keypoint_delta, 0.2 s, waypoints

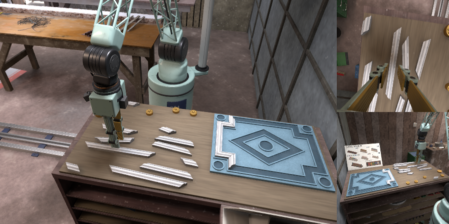R -193 702 681, 1 100 0, 19 0 98, 34. Base. Camera 786, 1 64 77, 100 -1 0

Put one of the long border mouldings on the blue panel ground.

R501504499497499501496500501 B500500500
